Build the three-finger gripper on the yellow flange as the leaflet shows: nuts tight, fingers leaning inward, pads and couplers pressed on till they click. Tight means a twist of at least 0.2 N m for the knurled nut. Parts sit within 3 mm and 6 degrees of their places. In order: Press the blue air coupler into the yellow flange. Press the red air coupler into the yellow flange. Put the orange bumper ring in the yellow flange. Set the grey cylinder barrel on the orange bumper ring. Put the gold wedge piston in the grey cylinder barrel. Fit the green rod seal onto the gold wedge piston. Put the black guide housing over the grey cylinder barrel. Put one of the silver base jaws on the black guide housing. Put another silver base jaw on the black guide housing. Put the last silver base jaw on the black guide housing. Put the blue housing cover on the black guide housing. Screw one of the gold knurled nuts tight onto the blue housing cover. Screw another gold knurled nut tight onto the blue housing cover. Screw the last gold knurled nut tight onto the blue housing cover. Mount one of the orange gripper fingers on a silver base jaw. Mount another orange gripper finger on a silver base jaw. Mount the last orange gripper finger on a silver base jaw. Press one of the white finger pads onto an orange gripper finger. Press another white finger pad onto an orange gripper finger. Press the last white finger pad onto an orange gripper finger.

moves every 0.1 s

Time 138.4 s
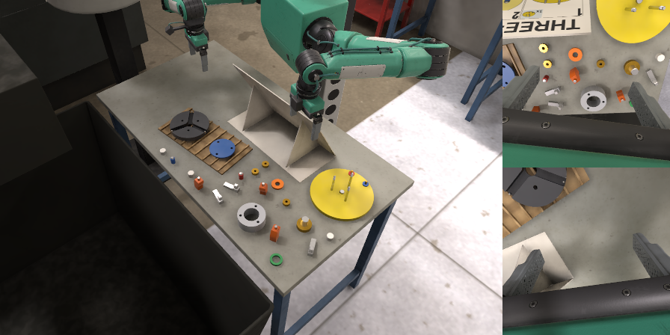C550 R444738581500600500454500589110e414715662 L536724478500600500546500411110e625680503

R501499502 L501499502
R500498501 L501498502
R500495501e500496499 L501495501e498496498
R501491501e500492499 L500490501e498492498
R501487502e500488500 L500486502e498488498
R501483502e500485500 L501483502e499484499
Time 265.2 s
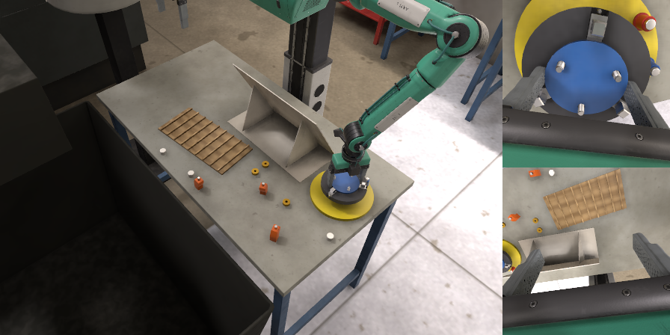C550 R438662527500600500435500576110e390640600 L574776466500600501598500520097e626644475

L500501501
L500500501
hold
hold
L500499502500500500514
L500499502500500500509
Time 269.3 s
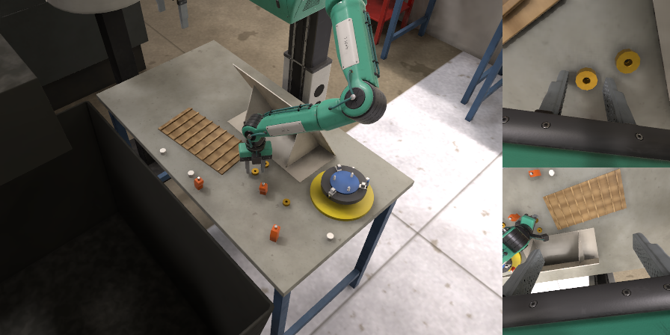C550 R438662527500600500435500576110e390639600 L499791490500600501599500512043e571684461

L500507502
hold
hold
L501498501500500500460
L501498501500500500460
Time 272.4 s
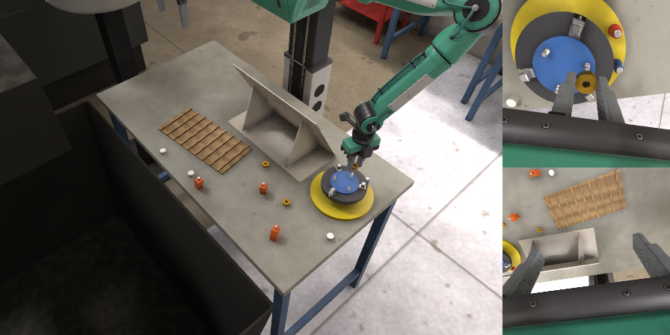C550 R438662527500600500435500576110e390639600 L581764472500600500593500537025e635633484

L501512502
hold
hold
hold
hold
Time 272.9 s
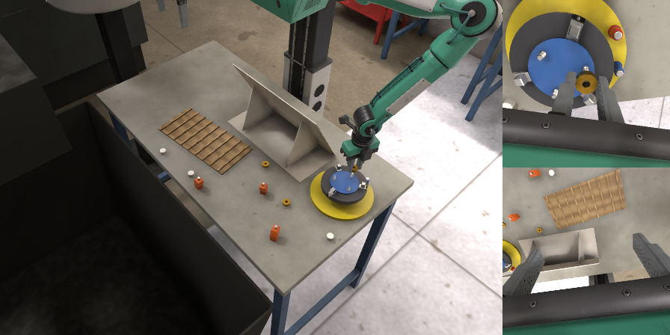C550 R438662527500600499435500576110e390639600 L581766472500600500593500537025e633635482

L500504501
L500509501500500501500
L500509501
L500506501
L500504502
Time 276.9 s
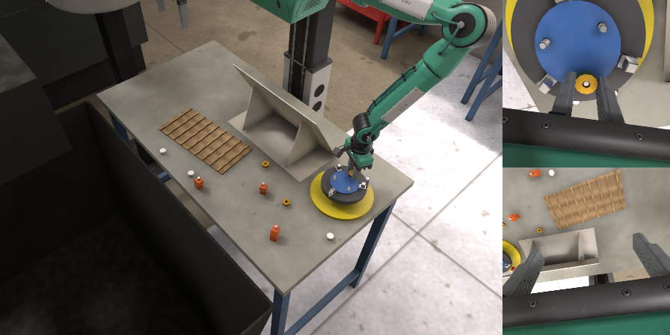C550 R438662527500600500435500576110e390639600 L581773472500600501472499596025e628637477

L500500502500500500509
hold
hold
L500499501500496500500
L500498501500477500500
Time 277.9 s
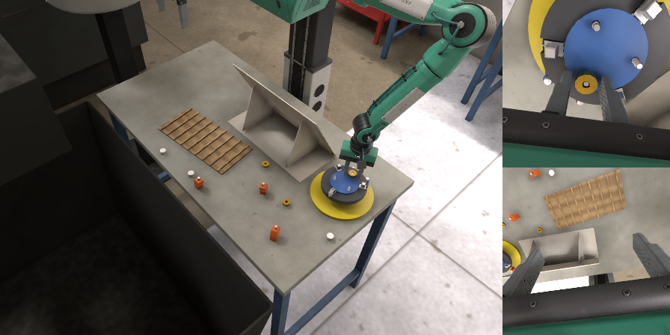C550 R438662527500600500435500576110e390640600 L581773472499600501403499524034e628637477

L500499501500444500500
L500499502500444500500e503504502
L500499502500444500500
L500499502500445500500
L501499502500445500500
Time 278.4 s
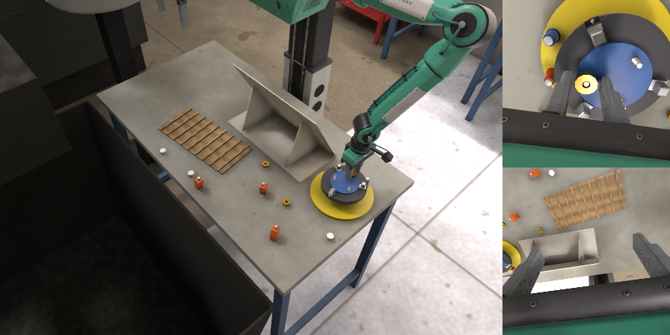C550 R438662527500600500435500576110e390640600 L581773472499600501429500429034e629638478

L500499502500444500500
L500499502501444500500
L500499502501444500500
L500499501500444500500
L500499501500445500500
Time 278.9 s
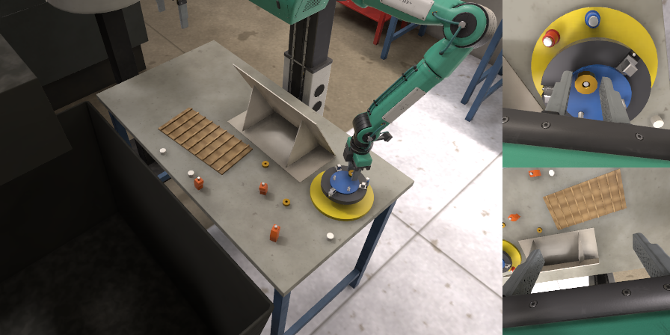C550 R438662527500600500435500576110e390640600 L581773472499600500525501403034e629638478

L500499502500445500500
L500499502501444500500
L500499502501444500500
L500499501500444500500
L500499501500445500500
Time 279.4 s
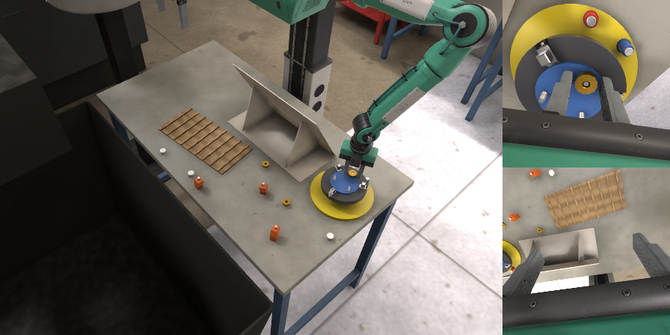C550 R438662527500600500435500576110e390640600 L581773472499600500596501471034e629638478

L500499502500445500500
L500499502500444500500
L500499502500444500500
L500499501500444500500
L500499501500445500500
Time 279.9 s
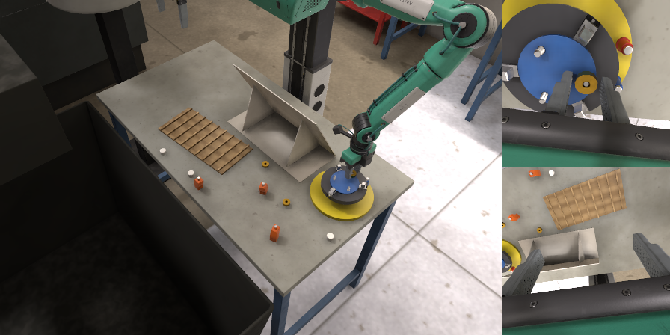C550 R438662527500600500435500576110e390640600 L581773472500600500574500567034e629639478

L500499502500445500500
L500499502500448500500
L500499501500467500500
L500499501500488500500
hold
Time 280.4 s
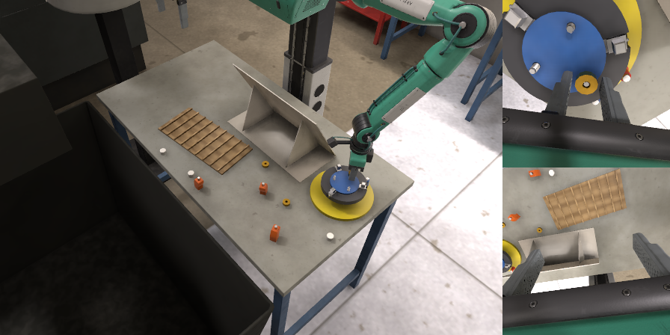C550 R438662527500600500435500576110e390640600 L581773472500600501523499597034e629639478

hold
L500499502500500501466
hold
L501499502
hold
L501499502499512500500
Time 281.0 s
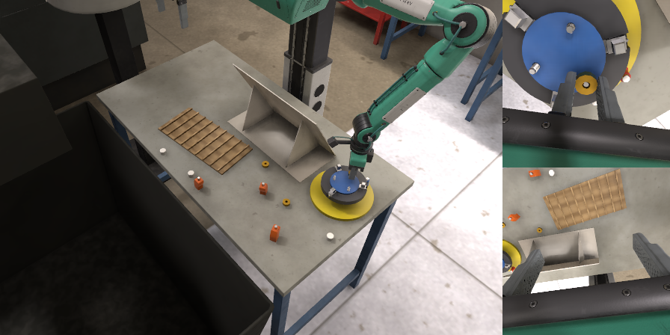C550 R438662527500600500435500576110e390640600 L580773472499600501523499597025e629638478

L501499502499532500500
L501499502499547500500
L501499502499552500500
L501499501499553500500
L500499501499553500500
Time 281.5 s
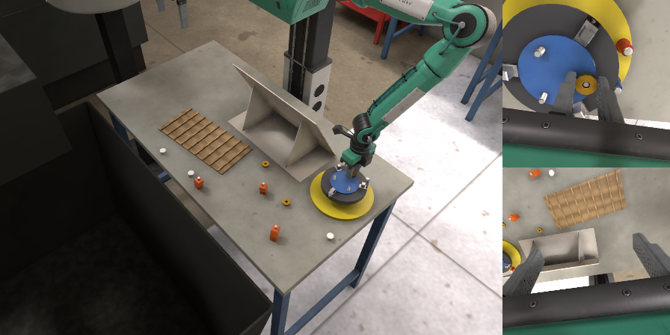C550 R438662527500600500435500576110e390640600 L581773472499600501585500552025e629638478

L500499501499553500500
L500499501499553500500
L500499501499553500500
L500499501499553500500
L500499501499553501500
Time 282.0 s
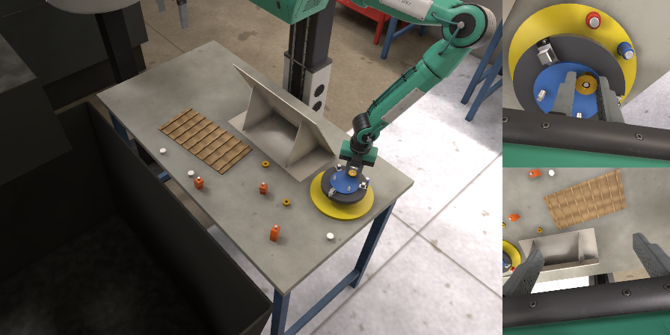C550 R438662527500600500435500576110e390640600 L581773472500600501591501458025e628638477

L500499501499553501500
L500499501499553500500
L500499501500553500500
L500499501500552500500e501502500
L500499501499552500500
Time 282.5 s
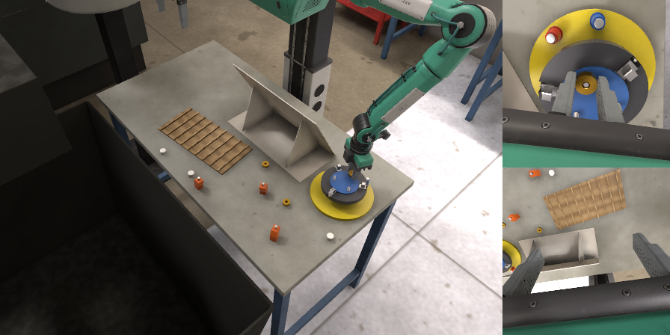C550 R438662527500600500435500576110e390640600 L581773472499600501516501401025e628638477

L499499502499553500500
L499499502499553500500
L499499502500553501500
L499499502500553501500
L500499502499553501500
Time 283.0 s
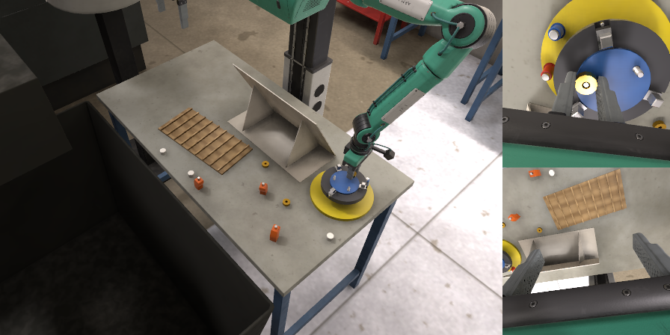C550 R438662527500600500435500576110e390640600 L581773472500600501428500431025e627637476

L500499502499553501500
L500499502499553501500
L500499502499552501500
L500499502499552501500
L500499502500553500500
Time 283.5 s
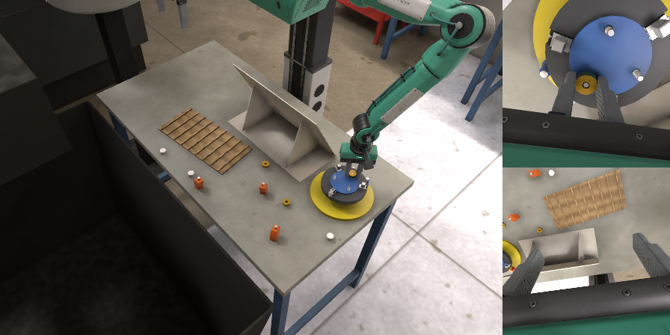C550 R438662527500600500435500576110e390640600 L581774472499600501402499521025e627637476

L500499502500553500500
L500499502500553501500e502501501
L500499502500553500500
L500499502500553500500
L501499502500541501500
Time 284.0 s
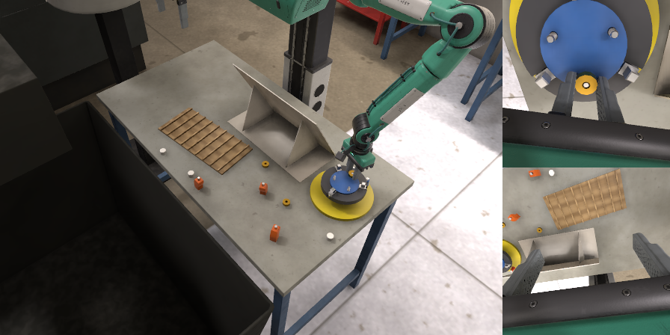C550 R438662527500600500435500576110e390640600 L580774472499600501463499593025e627637476

L501499502500520500500
hold
hold
hold
hold
L501499502500500500515
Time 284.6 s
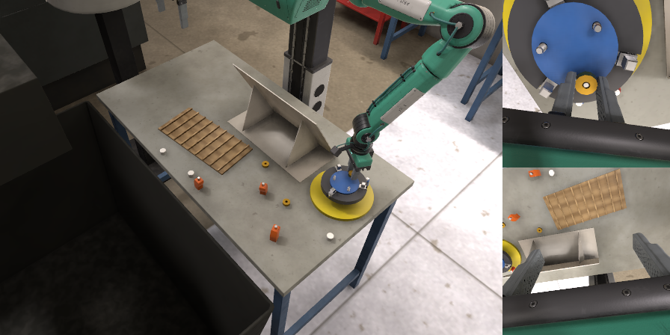C550 R438662527500600500435500576110e390640600 L581774472499600501480499598029e627637476

L501499502500500500509
L500499501
hold
L499499501500487500500
L500499502500466500500
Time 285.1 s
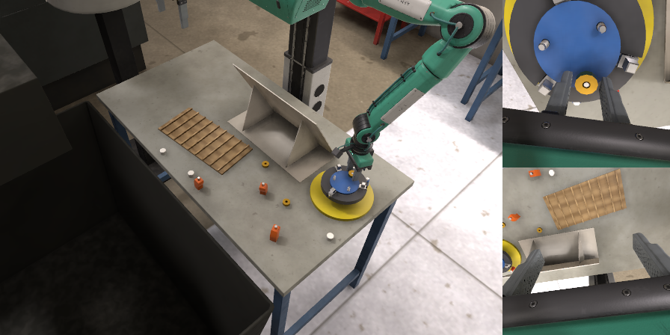C550 R438662527500600500435500576110e390640600 L581774472499600501467499594034e627637476

L500499502500450500500
L500499502500445500500
L500499501500445500500
L500499501500444500500
L500499502500444500500
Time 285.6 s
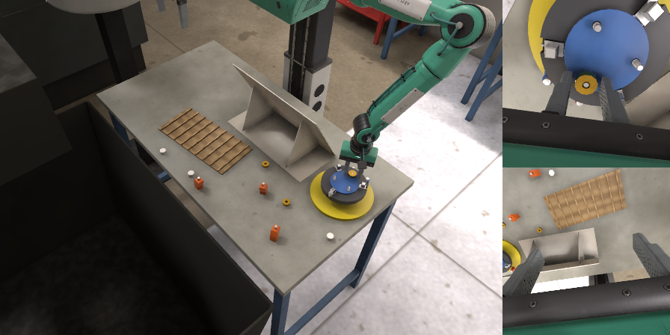C550 R438662527500600500435500576110e390640600 L581774472499600501402499522034e627637476

L500499502500444500500
L500499502500444500500
L500499501500444500500
L500499501501445500500
L500499502501445500500
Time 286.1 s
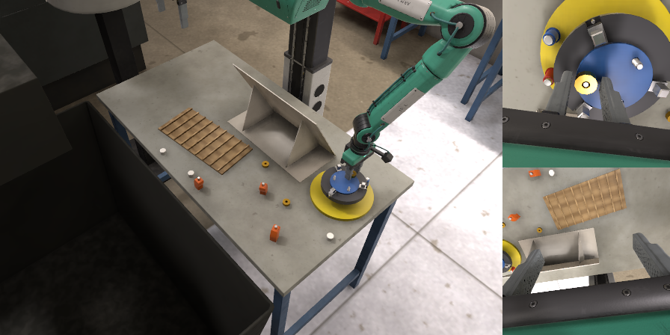C550 R438662527500600500435500576110e390640600 L581774472499600501431500428034e627637476

L500499502500444500500e503504502
L500499502500444499500
L500498501500444500500
L501499502501445500500
L500499502500445500500
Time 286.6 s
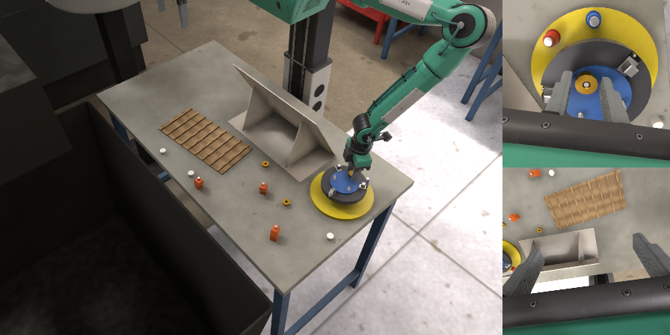C550 R438662527500600500435500576110e390640600 L581774472499600501526501403034e628638477

L500499502500444500500
L500499501500444500500
L501499501500444500500
L501499502501445500500
L500499502501445500500
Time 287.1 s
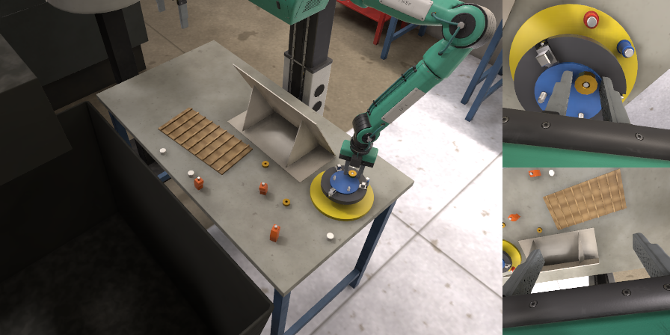C550 R438662527500600500435500576110e390640600 L581774472499600501596501472034e628638477

L500499502500444500500
L500499502500444500500
L500499501500445500500
L500499501500445500500
L500499502500444500500
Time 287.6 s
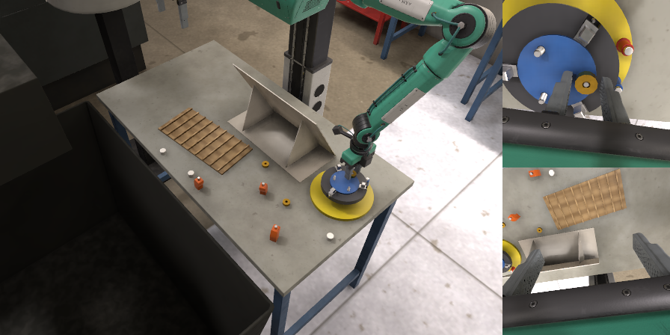C550 R438662527500600500435500576110e390640600 L581774472499600501573500568034e628638477

L500499502500444500500
L500499501500457500500
L500499501500479500500
hold
hold
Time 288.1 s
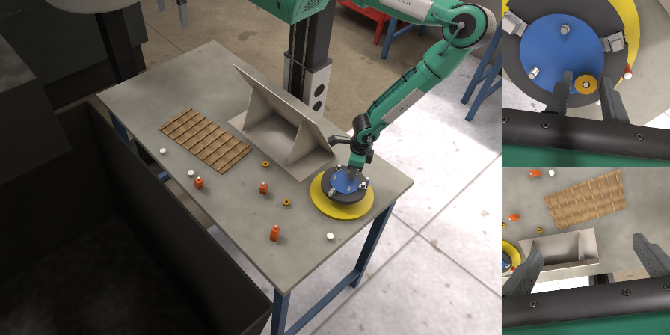C550 R438662527500600500435500576110e390640600 L581774472499600501532499595034e628638477

L500499502500500500466
hold
hold
hold
L500499502499504500500
L500499502499523500500e502503501
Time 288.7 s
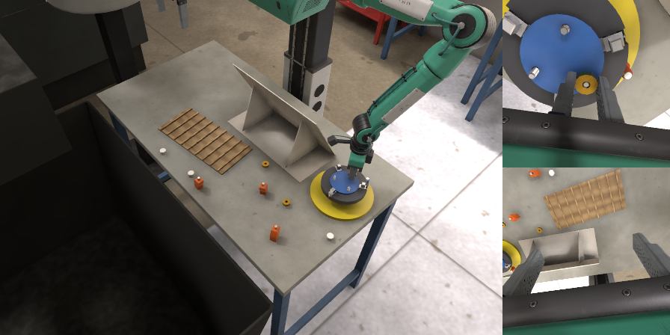C550 R438662527500600500435500576110e390640600 L581774472499600501533499594025e628638477

L500499502500544500500
L500499502500554500500
L500499502499555501500
L500499502499555501500
L500499502499556500500
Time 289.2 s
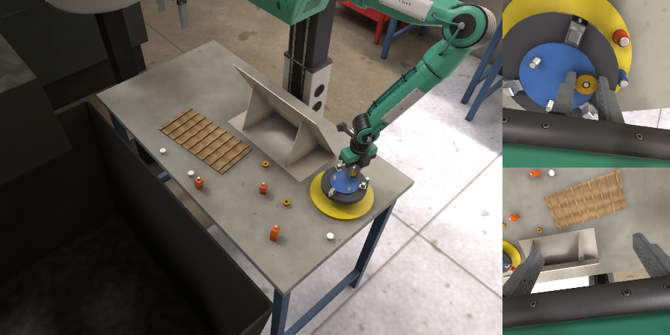C550 R438662527500600500435500576110e390640600 L581774472499600501595500531025e628638477

L500499502500556500500
L500499502500556500500
L500499502500556500500
L500499502500555500500
L500499502499555501500
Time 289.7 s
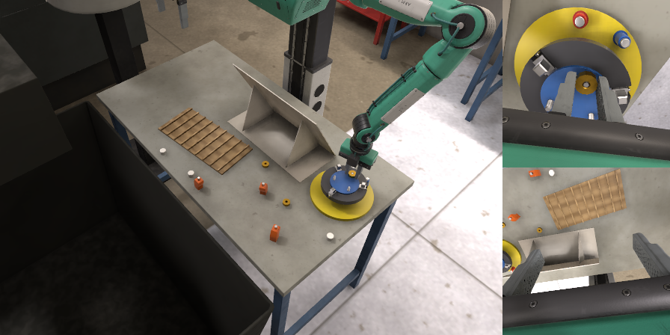C550 R438662527500600500435500576110e390640600 L581774472500600501575501434025e628638477

L500499502500556501500
L500499502500556500500
L500499502499555500500
L500499502500555500500e501503500
L500499502500556500500
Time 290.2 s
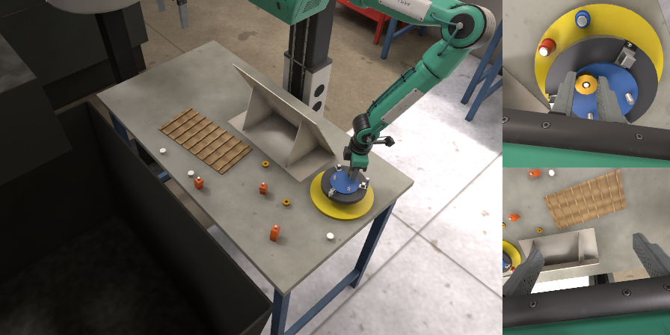C550 R438662527500600500435500576110e390640600 L581774472499600501483501402025e627638477

L500499502499556500500
L500499502499556500500
L500499502499556500500
L500499502499555500500
L500499502499556501500
